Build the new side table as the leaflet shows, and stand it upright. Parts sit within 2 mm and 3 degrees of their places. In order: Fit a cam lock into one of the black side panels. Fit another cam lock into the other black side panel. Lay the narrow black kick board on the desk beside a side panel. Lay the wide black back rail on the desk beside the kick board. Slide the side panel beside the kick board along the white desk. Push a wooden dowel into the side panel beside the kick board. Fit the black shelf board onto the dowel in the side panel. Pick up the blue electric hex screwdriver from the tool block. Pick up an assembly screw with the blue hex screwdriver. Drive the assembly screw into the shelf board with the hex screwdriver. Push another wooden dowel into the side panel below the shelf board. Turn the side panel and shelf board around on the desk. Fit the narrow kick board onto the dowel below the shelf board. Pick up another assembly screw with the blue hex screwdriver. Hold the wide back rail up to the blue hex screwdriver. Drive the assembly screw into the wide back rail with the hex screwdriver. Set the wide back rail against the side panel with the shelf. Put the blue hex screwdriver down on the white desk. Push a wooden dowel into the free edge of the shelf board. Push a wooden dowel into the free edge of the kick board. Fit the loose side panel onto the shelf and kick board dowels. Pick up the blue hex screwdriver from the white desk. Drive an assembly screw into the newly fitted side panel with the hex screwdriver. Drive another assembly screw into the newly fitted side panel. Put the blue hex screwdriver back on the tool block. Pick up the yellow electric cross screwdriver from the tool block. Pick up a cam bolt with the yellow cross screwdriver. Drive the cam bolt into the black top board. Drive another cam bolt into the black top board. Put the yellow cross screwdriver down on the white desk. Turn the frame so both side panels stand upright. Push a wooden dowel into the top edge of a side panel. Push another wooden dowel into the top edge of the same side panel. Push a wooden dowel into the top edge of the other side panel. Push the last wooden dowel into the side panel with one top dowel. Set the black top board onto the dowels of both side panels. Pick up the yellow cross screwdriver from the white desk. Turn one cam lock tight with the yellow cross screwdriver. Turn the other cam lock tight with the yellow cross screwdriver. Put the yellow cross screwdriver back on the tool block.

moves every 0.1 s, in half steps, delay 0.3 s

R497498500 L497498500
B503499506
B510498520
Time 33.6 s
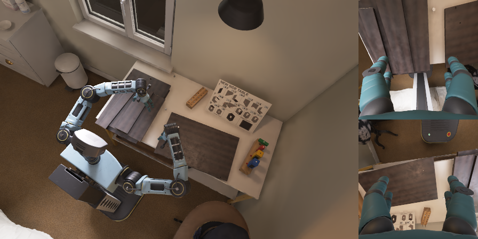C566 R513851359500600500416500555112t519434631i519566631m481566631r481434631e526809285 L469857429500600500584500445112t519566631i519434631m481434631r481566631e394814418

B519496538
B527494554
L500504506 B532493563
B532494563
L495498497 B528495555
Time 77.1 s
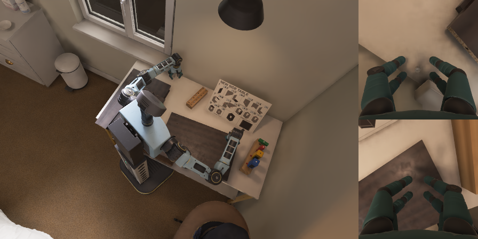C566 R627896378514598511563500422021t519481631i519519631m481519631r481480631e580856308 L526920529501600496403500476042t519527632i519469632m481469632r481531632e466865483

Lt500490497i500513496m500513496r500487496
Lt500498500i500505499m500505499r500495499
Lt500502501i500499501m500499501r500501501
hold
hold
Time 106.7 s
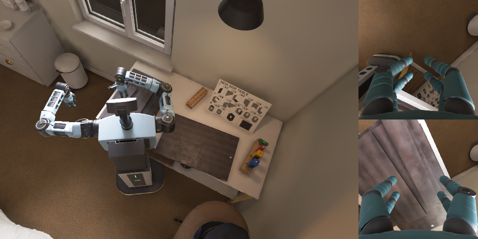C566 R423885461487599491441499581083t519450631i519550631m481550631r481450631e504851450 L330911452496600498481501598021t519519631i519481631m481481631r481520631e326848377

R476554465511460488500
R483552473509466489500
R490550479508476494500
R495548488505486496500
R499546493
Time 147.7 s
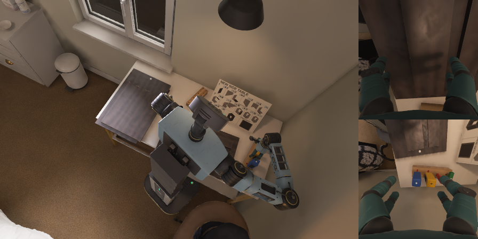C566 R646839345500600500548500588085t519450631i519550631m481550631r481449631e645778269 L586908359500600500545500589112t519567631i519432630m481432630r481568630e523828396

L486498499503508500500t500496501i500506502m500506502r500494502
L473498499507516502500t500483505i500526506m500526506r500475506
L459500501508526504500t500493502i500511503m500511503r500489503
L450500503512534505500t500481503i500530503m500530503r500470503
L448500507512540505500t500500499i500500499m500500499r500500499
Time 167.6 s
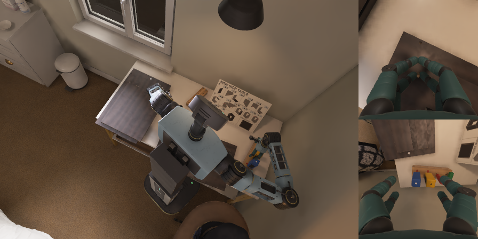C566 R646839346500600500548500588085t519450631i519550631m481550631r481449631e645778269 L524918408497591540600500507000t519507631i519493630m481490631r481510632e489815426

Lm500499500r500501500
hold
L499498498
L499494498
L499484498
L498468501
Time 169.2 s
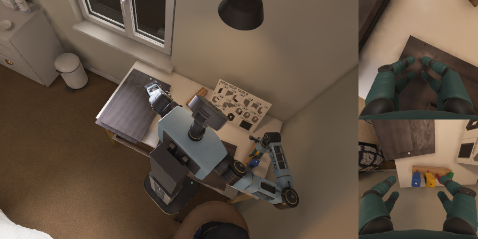C566 R646839346500600500548500588085t519450631i519550631m481550631r481449631e645778269 L521913408497591541600500507012t519514631i519486631m481486631r481514631e486811428

hold
L500502500
L500506500
L498510501
L497512500e511502501
L497514500e511504501
L496516501
L496518501
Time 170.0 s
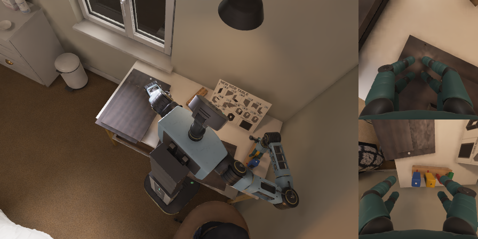C566 R646839346500600500548500588085t519450631i519550631m481550631r481449631e645777269 L521914408497591541600500507012t519514631i519486631m481486631r481513631e486812428

L496518501r500502501
L494520500
L493522501r500503502
L493524501r500504503
L492524499r500506504
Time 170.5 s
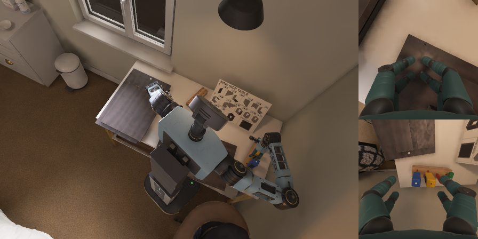C566 R647839345500600500548500588085t519450631i519550631m481550631r481449631e645778269 L521916408498591540600499507012t519514631i519486631m481486631r481512629e487812428

L496500501500500500500r500507505
Lr500509506
Lr500509507
L498502501r500509505
Lr500509505
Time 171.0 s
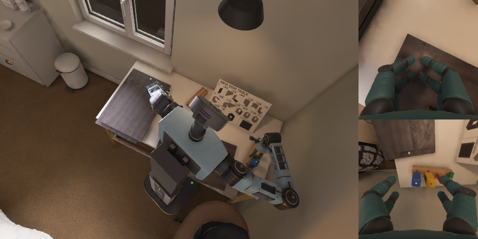C566 R647839345500600500548500588085t519450631i519550631m481550631r481449631e645778269 L522916408499592540600498508012t519514631i519486631m481486631r481511629e488812428

Lr500510504
L500500503
L500480503r500511503
L500458503r500512503
L497440500r500501499
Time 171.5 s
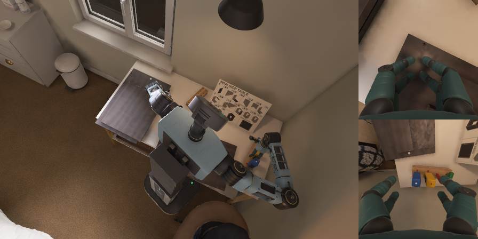C566 R646839345500600500548500588085t519450631i519550631m481550631r481449631e645778270 L521915408499592540600498507012t519514631i519486631m481486631r481511631e487812428

L496440498r500495497
L497458497r500494497
L499478498r500496498
hold
hold
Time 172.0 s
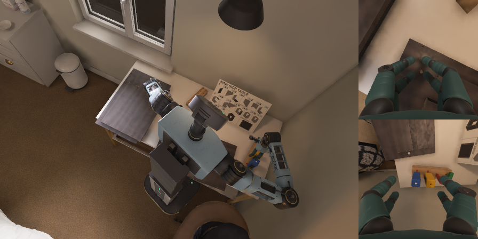C566 R646839346500600500548500588085t519450631i519550631m481550631r481449631e645778269 L521907408499592540600498507012t519514631i519486631m481486631r481517632e484808431

Lr500499500
hold
L499486498
L499466498
L499442498
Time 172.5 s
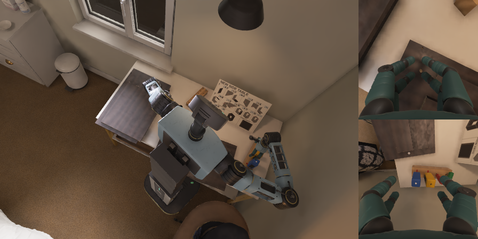C566 R646839346500600500548500588085t519450631i519550631m481550631r481449631e645778269 L522905409498591540600499507012t519514631i519486631m481486631r481515631e484807432

L499424498
L500422497
L499428498
L499448498
hold
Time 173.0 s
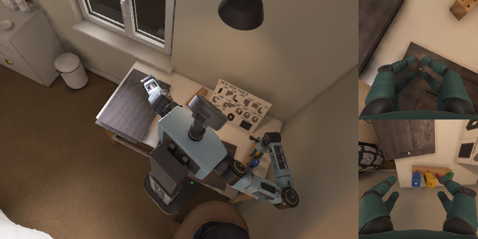C566 R646839346500600500548500588085t519450631i519550631m481550631r481449631e645778269 L522896408498592540600498507012t519514631i519486631m481486631r481514631e481804434

hold
hold
hold
R499500498
R499510498e500510500 L499510498e501508502
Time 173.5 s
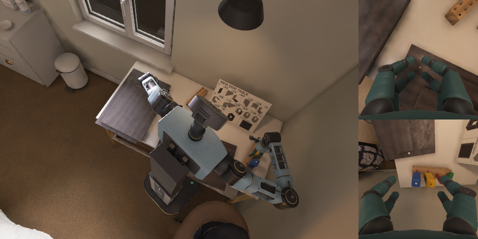C566 R646839346500600500548500588085t519450631i519550631m481550631r481449631e645778269 L522887408498592540600499507012t519514631i519486631m481486631r481514631e478799435

R499526498e500526500 L499526498e501524502
R497544500e501542502 L499544498e503542500
R497560500e500554503 L499560498e504554499
R497560500e501554502 L499560498e503554500
R499558498e500554500 L499558498e503554500
R497554497e500554500 L499554498e500552500
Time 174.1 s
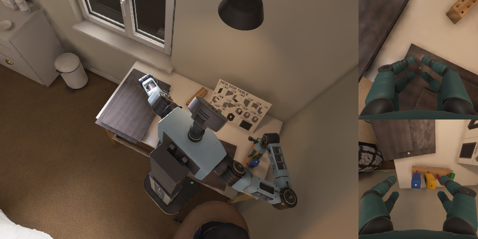C566 R646844346500600500548500588085t519450631i519550631m481550631r481449631e645781269 L522892408498591540600499507012t519514631i519486631m481486631r481514631e479803435

R497548497e500552500 L499550498e498550501
R499548498e500552500 L499550498e498550501
R499546498e501550502 L497546500e498548501
R499536498e501548502 L498538501e495544504
hold
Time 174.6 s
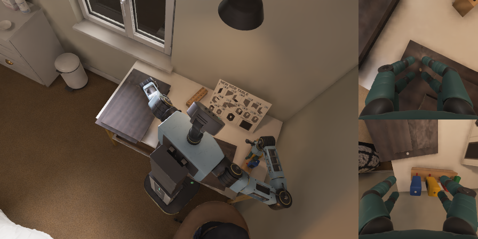C566 R646855346500600500548500588085t519450631i519550631m481550631r481449631e645792269 L522904408498592540600499507012t519514631i519486631m481486631r481514631e479814435

L499508498
R497500500
hold
hold
hold
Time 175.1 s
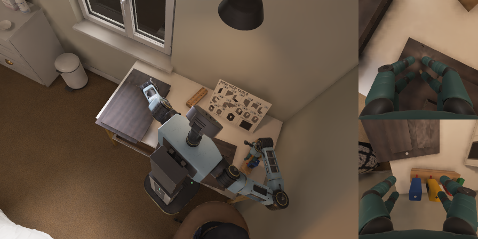C566 R646861346500600500548500588085t519450631i519550631m481550631r481449631e645800269 L522909408498592540600498507012t519514631i519486631m481486631r481514631e478821435

hold
R499500498 L500498500500494497500
L504494502502484493500e491504495
L508488506504468486500e483506489
L512480514506450479500e472508482
L511472525509434474500e465508477
L505466537513420468500e456508472
